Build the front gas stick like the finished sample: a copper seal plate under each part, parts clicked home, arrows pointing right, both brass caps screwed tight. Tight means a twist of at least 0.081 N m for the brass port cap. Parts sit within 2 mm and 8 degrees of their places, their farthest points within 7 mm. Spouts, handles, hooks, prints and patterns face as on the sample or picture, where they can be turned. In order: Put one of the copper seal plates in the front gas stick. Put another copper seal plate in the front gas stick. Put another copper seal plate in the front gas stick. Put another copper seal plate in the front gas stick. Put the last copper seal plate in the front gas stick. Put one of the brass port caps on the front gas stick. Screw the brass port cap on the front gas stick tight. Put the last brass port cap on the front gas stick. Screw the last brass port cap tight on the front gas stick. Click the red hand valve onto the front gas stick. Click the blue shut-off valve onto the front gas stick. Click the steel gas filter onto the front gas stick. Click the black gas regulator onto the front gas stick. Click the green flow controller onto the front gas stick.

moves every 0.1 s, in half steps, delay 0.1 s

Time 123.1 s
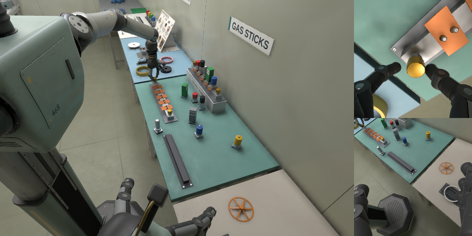C542 R497584287527558577590513458126t500425645i523574647m500574647r477574647e409570213 L462681558500600500458500409034t500526645i523399631m500475646r477399631e428570502

hold
L499498499
hold
hold
L497496497
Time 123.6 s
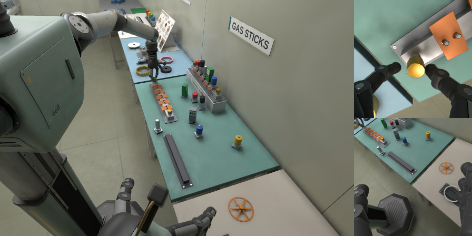C542 R497584287527558577590513458126t500425645i523574647m500574647r477574647e409570213 L463681558500600500465500406034t500526645i523399631m500475646r477399631e428570502

hold
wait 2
Lt500496500i500498498m500503500r500498498
Lt500495500m500505500
Lt500497500
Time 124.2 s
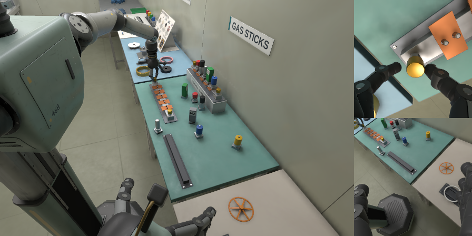C542 R497584287527558577590513458126t500425645i523574647m500574647r477574647e409570213 L462681558500600500465500406031t500525645i523400631m500476646r477400631e428570502

Lt500500499m500505500
Lm500505500
Lt500496499m500502499
Lt500489497i500500499m500511495r500499499
Lt500480493i500502502m500523489r500502502
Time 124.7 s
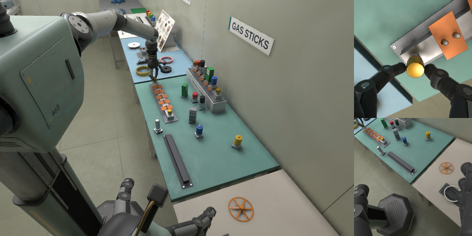C542 R497584287527558577590513458126t500425645i523574647m500574647r477574647e409570213 L462681557500600500465500406024t500524645i523400631m500483646r477400632e428570502

L499496499t500475490i500505504m500530484r500505504
Li500506504m500529485r500507505
L499496499501518499500i500506504m500529485r500507505
L499496499501548499500i500507504r500507505
L497496500500576500500i500507504r500507504
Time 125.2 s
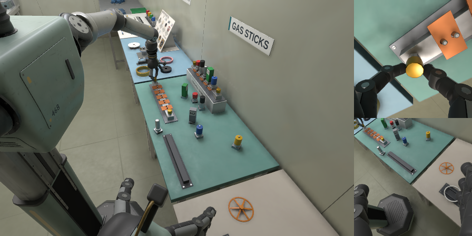C542 R497584287527558577590513458126t500425645i523574647m500574647r477574647e409570213 L462681557500600500460500408020t500522644i523408637m500484645r477408637e427569502

L497498500501600501500i500507504
L497498500503612500500i500507504r500504502
L497496500503614500500i500507504r500505503
L496498501503616500500i500506503r500506503
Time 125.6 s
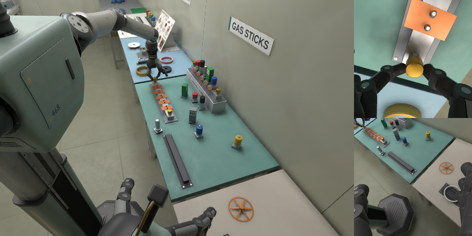C542 R497584287527558577590513458126t500425645i523574647m500574647r477574647e409570213 L463681557500600500411500455020t500522644i523416642m500484645r477415642e427569502

L494498500501618501500
L494498500501618501500
L496498501503616500500t500479491m500531484r500502501
L494498503503616500500
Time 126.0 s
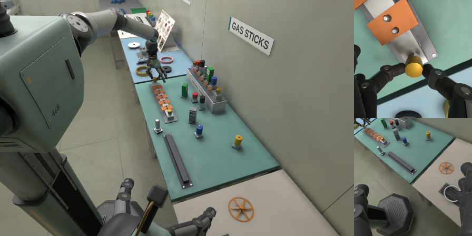C542 R497584287527558577590513458126t500425645i523574647m500574647r477574647e409570213 L463681557500600500408500539020t500521644i523421645m500483645r477420644e428569502

L493498501501616501500
L494498503501616501500
L494498503503616500500
L494498503503616500500
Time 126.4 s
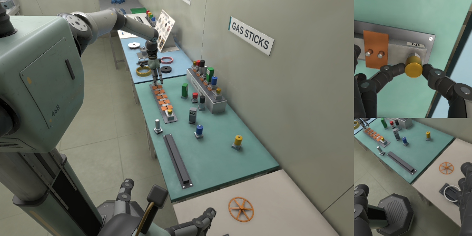C542 R497584287527558577590513458126t500425645i523574647m500574647r477574647e409570213 L463681557500600499470501595020t500520644i523421645m500483645r477422645e428569502

L493498504503618500500
L494498506503616500500
L496498504503616500500
L496498504503616500500
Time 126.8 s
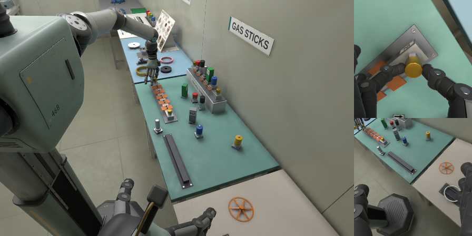C542 R497584287527558577590513458126t500425645i523574647m500574647r477574647e409570213 L463681556500600499554501584020t500520644i523421645m500483645r477422645e428569502

L496498504503616500500
L496498504504618499500
L496498504503616497500
L499498504501606499500
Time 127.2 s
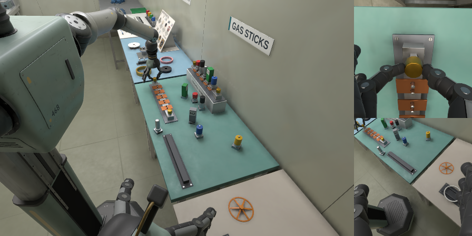C542 R497584287527558577590513458126t500425645i523574647m500574647r477574647e409570213 L462681557500600500599501514020t500521644i523421645m500483645r477422645e428568502

L499498504503592500500
L497498503501562499500
L497498503501530499500
hold
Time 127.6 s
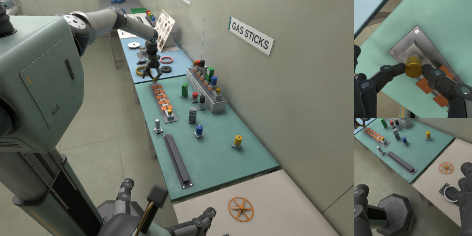C542 R497584287527558577590513458126t500425645i523574647m500574647r477574647e409570213 L462681557500600500587500451020t500521644i523421645m500483645r477422645e428568502

hold
Lt500484493i500501500m500524489
Lt500494498m500509497
L499496501t500501500i500499500m500500501
Li500499500m500499500
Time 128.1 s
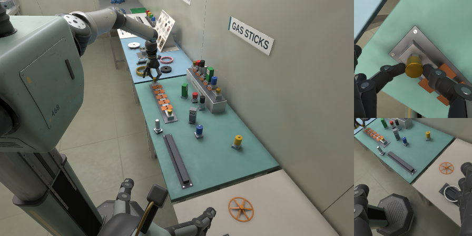C542 R497584287527558577590513458126t500425645i523574647m500574647r477574647e409570213 L462681557500600500585500447022t500522645i523422645m500482646r477422645e427568502

L499498501
L499498501500494500500t500500499m500500499
L497498500500468500500t500502500m500498500
L499498499499436499500t500503500m500497500
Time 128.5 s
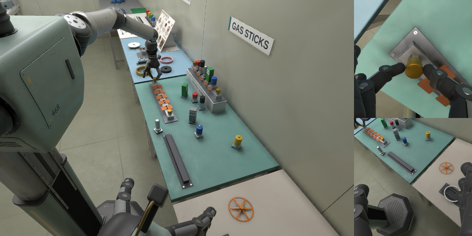C542 R497584287527558577590513458126t500425645i523574647m500574647r477574647e409570213 L462681557500600500587500451025t500523644i523421645m500481646r477422645e428568502

L497498497499410499500t500503500
L496498499497392500500t500502500i500493497m500497500r500493496
L499498499497386500500i500486492m500497500r500486492
L500498497500384500500i500483489r500484491
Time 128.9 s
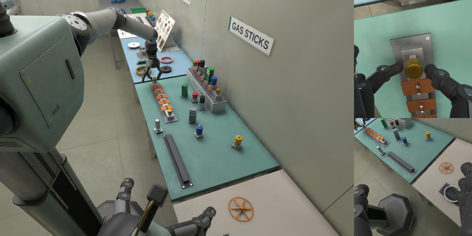C542 R497584287527558577590513458126t500425645i523574647m500574647r477574647e409570213 L462681557500600500598500518031t500526645i523417643m500478646r477418643e427568502

L499498499500384500500i500486490m500498501r500485490
L497496500497382500500i500489492r500489492
L497498497497382500500r500495496
L497498497499382501500i500496497r500496496
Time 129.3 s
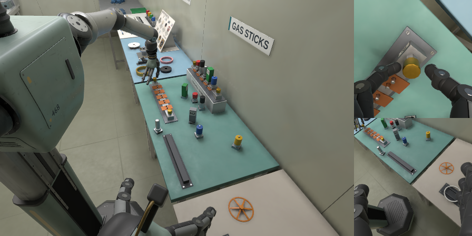C542 R497584287527558577590513458126t500425645i523574647m500574647r477574647e409570213 L462681557500600500550500587033t500526645i523400632m500475647r477401633e427569502

L499498499500384500500r500497497
L499498499499382499500i500499499
L497498497499384499500r500497498
L497498497497382500500
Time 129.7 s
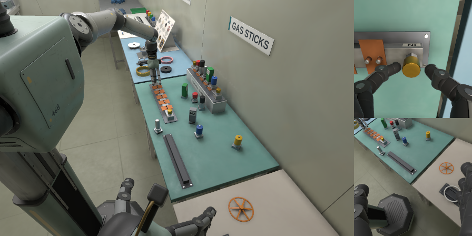C542 R497584287527558577590513458126t500425645i523574647m500574647r477574647e409570213 L462681557500600500466500594034t500526645i523399630m500475647r477401632e427569502

L499498499497382500500i500498498r500497497
L499498499499384501500
L499498499500386500500
L497498497500386500500
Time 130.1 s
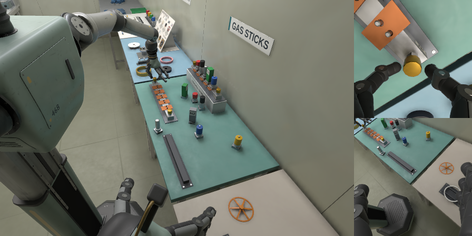C542 R497584287527558577590513458126t500425645i523574647m500574647r477574647e409570213 L462681557499600500406500534034t500526645i523399631m500475647r477398629e427571502

L496496499499384499500
L497498497499384499500
L499498499499384499500e500500500
L499498499499388499500
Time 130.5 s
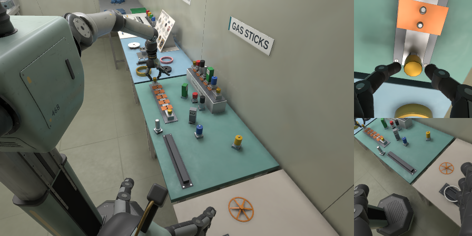C542 R497584287527558577590513458126t500425645i523574647m500574647r477574647e409570213 L462681557500600500413500451034t500526645i523399631m500475647r477397629e427571502

L500498500499402499500
L499498499499420501500
L497498497500454500500
hold
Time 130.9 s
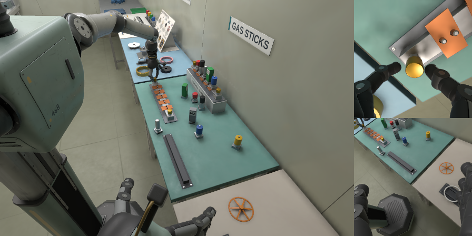C542 R497584287527558577590513458126t500425645i523574647m500574647r477574647e409570213 L462681557500600500462500407034t500526645i523399631m500475647r477397629e427572502

hold
hold
hold
hold
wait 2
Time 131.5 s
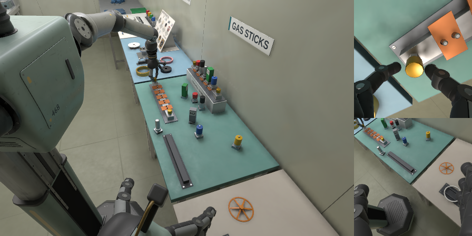C542 R497584287527558577590513458126t500425645i523574647m500574647r477574647e409570213 L462681557500600500464500407034t500526645i523399631m500475647r477397629e426571502

hold
L499500496
L497504494
hold
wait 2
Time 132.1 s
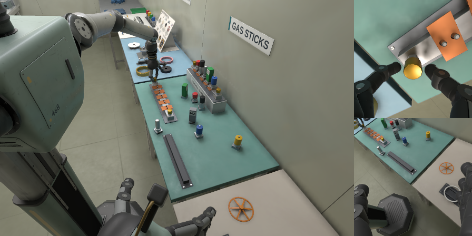C542 R497584287527558577590513458126t500425645i523574647m500574647r477574647e409570213 L462682557500600500464500407034t500526645i523399631m500475647r477397629e426571502

Lt500497501i500498498m500504500
Lt500496501m500505500
Lt500496500m500505500
Lt500494500i500498498m500505500
Lt500499500m500501500
Lt500493498i500499499m500511496r500502502
Lt500485494i500501501m500523490r500506505
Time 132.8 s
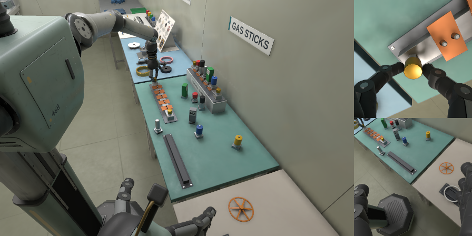C542 R497584287527558577590513458126t500425645i523574647m500574647r477574647e409570213 L462682557500600500464500407024t500522645i523400632m500480647r477397629e426571502

Lt500477489i500504504m500534482
L497496497500516500500t500478490i500507505m500532483r500506505
L497496497500546500500t500478490i500507505m500533483r500506505
L497496497500576500500i500507505r500507505
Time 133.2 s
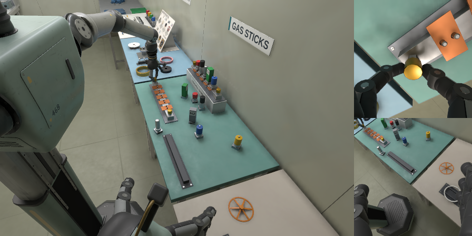C542 R497584287527558577590513458126t500425645i523574647m500574647r477574647e409570213 L462683557500600500456500410020t500520644i523406636m500482646r477404634e426571502

L497496497501598501500i500507504r500507505
L497496497503610500500i500507504r500507504
L497496497501614499500i500506503r500507504
L497496497500616500500i500506503r500506504
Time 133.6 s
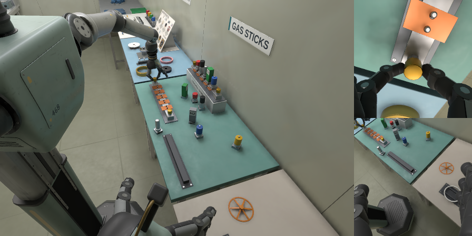C542 R497584287527558577590513458126t500425645i523574647m500574647r477574647e409570213 L462683557500600500412500453020t500520644i523414641m500482646r477411640e426571502

L497496497501614501500i500506503r500506503
L497496497503614500500
L497496497503614500500i500504502r500502501
L494496497501614501500r500503501
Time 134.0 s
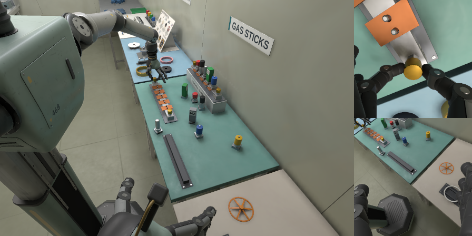C542 R497584287527558577590513458126t500425645i523574647m500574647r477574647e409570213 L462683557500600500407500536020t500520644i523420644m500482646r477419644e427570502

L494496497501616501500
L496496499503614500500
L496496499503616500500
L494496497503614500500
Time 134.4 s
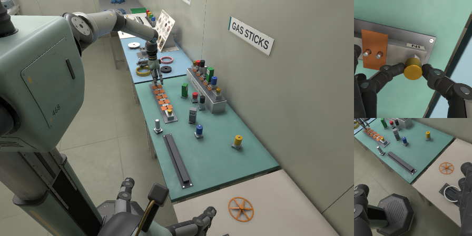C542 R497584287527558577590513458126t500425645i523574647m500574647r477574647e409570213 L462683557500600500466500594020t500520644i523422645m500482646r477422645e427570502

L496496499503614500500
L496496499503614500500
L496496499503616500500
L496496499503616500500
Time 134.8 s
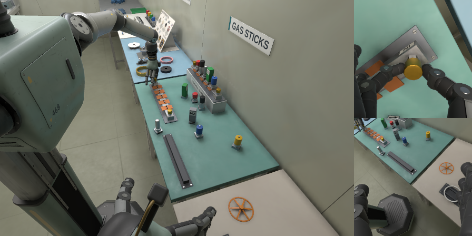C542 R497584287527558577590513458126t500425645i523574647m500574647r477574647e409570213 L462683557500600500557500582020t500520644i523422645m500482646r477422645e427570502

L496496499503614500500
L496496499503614500500
L496496499503614500500
L496496499501606499500
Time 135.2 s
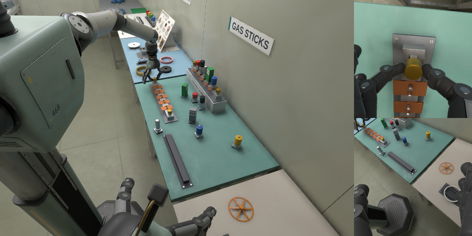C542 R497584287527558577590513458126t500425645i523574647m500574647r477574647e409570213 L462683557500600500598500522020t500520644i523422645m500483646r477422645e427570502

L496496499501590499500
L496496499501562499500
L497496497500528500500
hold
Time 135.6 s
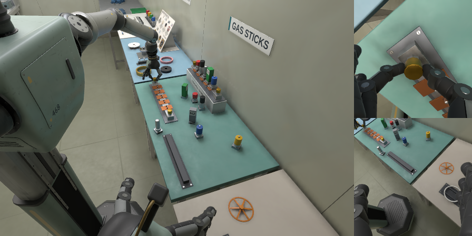C542 R497584287527558577590513458126t500425645i523574647m500574647r477574647e409570213 L462683557500600500590500455020t500520644i523422645m500483646r477422645e427569502

hold
Lt500483493m500525489
L496494499t500494498m500509497
Lt500501500m500500501
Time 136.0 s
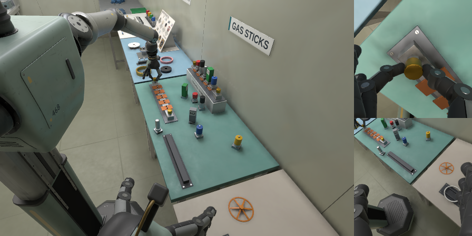C542 R497584287527558577590513458126t500425645i523574647m500574647r477574647e409570213 L462683557499600500589500455021t500521645i523422645m500483646r477422645e428569502

Lm500499500
hold
L497496497501494499500t500500499m500499499
L499498499500470500500t500502499m500497499
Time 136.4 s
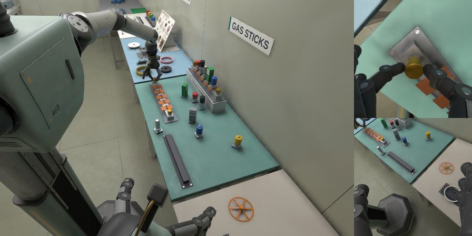C542 R497584287527558577590513458126t500425645i523574647m500574647r477574647e409570213 L462682557500600500589500455025t500523645i523422645m500481646r477422645e427569502

L499498499500440500500t500503500m500496500
L499498499499410499500m500497500
L500496497499394499500
L499498499499386499500i500489494m500498500r500489494
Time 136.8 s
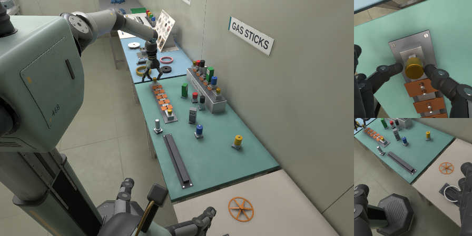C542 R497584287527558577590513458126t500425645i523574647m500574647r477574647e409570213 L462682557500600500600500504030t500526645i523422645m500478646r477422645e427569502

L499498499499386501500i500486492m500498501r500484491
L499498499499386501500i500483490r500484490
L500498497499386499500i500487491r500486490
L497498497499384499500i500490492
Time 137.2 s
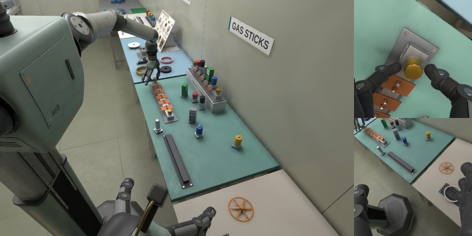C542 R497584287527558577590513458126t500425645i523574647m500574647r477574647e409570213 L462682556500600500563500578033t500526645i523406636m500475647r477406636e427570502

L497498500499384499500r500494495
L499498499499386501500i500494495r500496497
L499498499499386501500
L499498499499386499500i500494495
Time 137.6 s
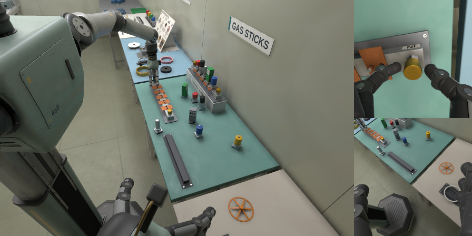C542 R497584287527558577590513458126t500425645i523574647m500574647r477574647e409570213 L462683557500600500482500598033t500526645i523401633m500475647r477397629e427571502

L497496497499386499500i500497498
L497496497499386499500
L499498499499386501500
L497498500499386501500
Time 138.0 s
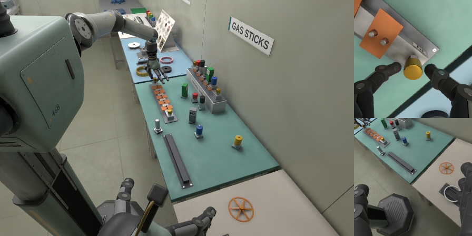C542 R497584287527558577590513458126t500425645i523574647m500574647r477574647e409570213 L462682556500600500414500552033t500526645i523398630m500475647r477397629e426571502

L499498499499386499500
L499498499499386499500
L497498497499384499500e499500501
L497498497499384499500
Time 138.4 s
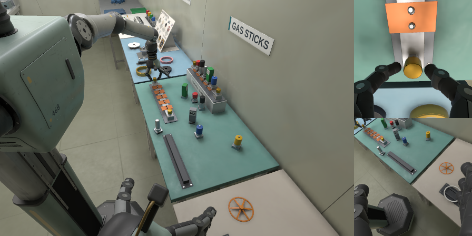C542 R497584287527558577590513458126t500425645i523574647m500574647r477574647e409570213 L462683557500600500409500459033t500526645i523398629m500475647r477397629e426573502

L499496499500388500500
L499498499499402501500
L499498499499424499500
L499498499499454499500
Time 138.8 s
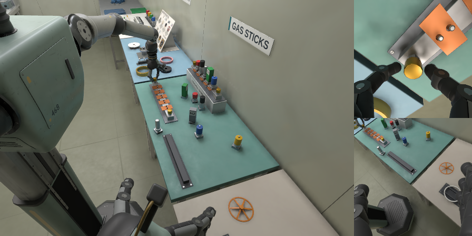C542 R497584287527558577590513458126t500425645i523574647m500574647r477574647e409570213 L462683557500600500453500412033t500526645i523398629m500475647r477397629e427575501

hold
hold
hold
Lt500497500m500504500
Lt500495500m500505500
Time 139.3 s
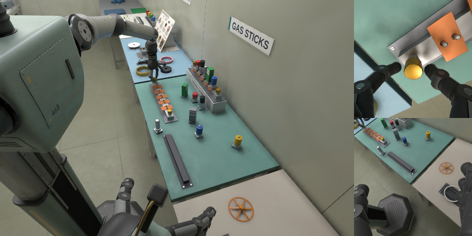C542 R497584287527558577590513458126t500425645i523574647m500574647r477574647e409570213 L462683557500600499464499407033t500526645i523398629m500475647r477397629e427575501

Lm500505500
Lt500496500m500505500
Lt500498500m500504499
Lt500490497i500504503m500516494r500502502
Lt500482493i500506505m500527487r500505505
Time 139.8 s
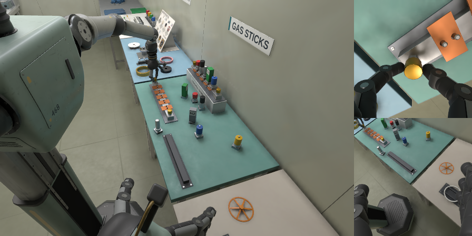C542 R497584287527558577590513458126t500425645i523574647m500574647r477574647e409570213 L462683557500600499464499407024t500522645i523398629m500481647r477397629e427575501

Lt500478490i500506505m500532483r500508506
L497496497500516500500i500506505r500507506
L497496497503546500500t500477490i500506505m500532483r500506505
L497496497503576500500i500507505r500507505
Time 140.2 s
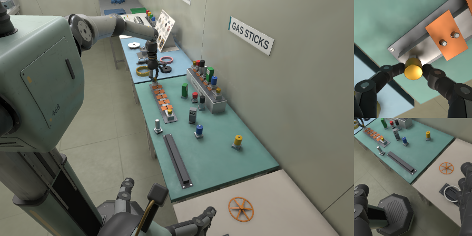C542 R497584287527558577590513458126t500425645i523574647m500574647r477574647e409570213 L462683557500600499456499410020t500520644i523405635m500483646r477405635e427575501

L497496497500598500500i500507504r500505504
L496496499500610500500i500507504r500503502
L496496499503614500500i500507504r500503502
L496496499503614500500i500507504
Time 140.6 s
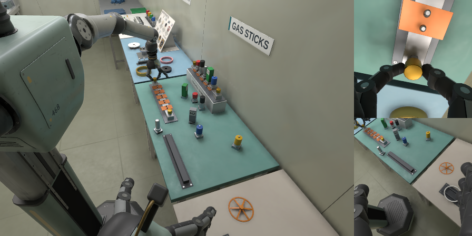C542 R497584287527558577590513458126t500425645i523574647m500574647r477574647e409570213 L462683557500600500407500464020t500520644i523413641m500482646r477410639e427574501

L496496499501614501500i500507504
L496496499501616501500
L496496499501612499500
L496496499501614499500
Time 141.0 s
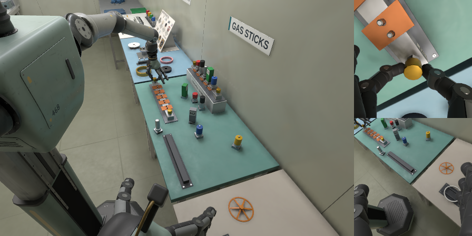C542 R497584287527558577590513458126t500425645i523574647m500574647r477574647e409570213 L462683556500600500411500546020t500520644i523421645m500482646r477412641e427572502

L496496499503614500500
L496496499503614500500
L496496499501614501500
L496496499501614501500
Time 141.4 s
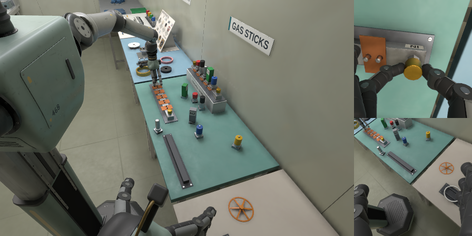C542 R497584287527558577590513458126t500425645i523574647m500574647r477574647e409570213 L462683557500600500476501597020t500520644i523421645m500482646r477412641e427571502

L496496499503614500500
L496496499503614500500
L496496499503614500500
L496496499503614500500
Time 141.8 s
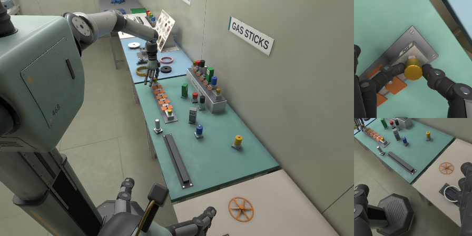C542 R497584287527558577590513458126t500425645i523574647m500574647r477574647e409570213 L462683557500600500557500582020t500520644i523421645m500482646r477412641e427571502

L496496499503614500500
L496498499501616499500
L496498499501614499500
L496498499503604500500
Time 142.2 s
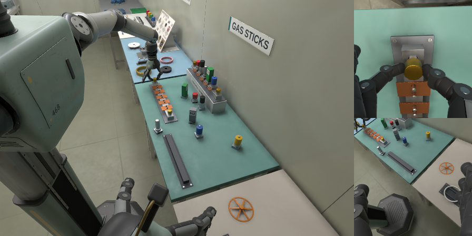C542 R497584287527558577590513458126t500425645i523574647m500574647r477574647e409570213 L462683557500600499599500511020t500520644i523421645m500483646r477412641e427570502

L496496499503590500500
L496496499500560500500
L496498499500528500500
hold
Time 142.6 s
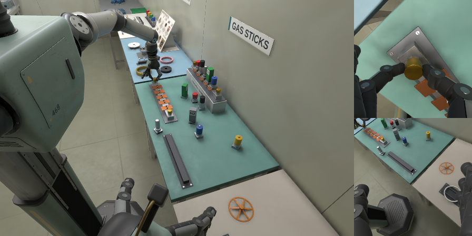C542 R497584287527558577590513458126t500425645i523574647m500574647r477574647e409570213 L462683557500600500590500456020t500520644i523421645m500483646r477412641e427570502

hold
L496496499t500483493m500525489
L496494499t500494498m500509497
Lt500501500m500500501
Lm500499500
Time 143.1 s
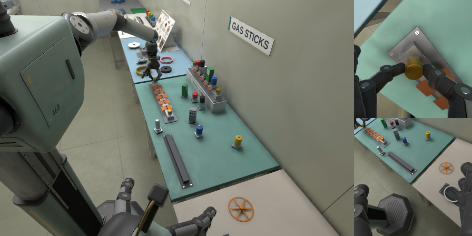C542 R497584287527558577590513458126t500425645i523574647m500574647r477574647e409570213 L462683557500600500589500454022t500522645i523421645m500482646r477412641e427570502

hold
L497498497500494500500t500499499m500499499
L497498497500468500500t500501499m500497499
L499498499499438499500t500502499m500496500
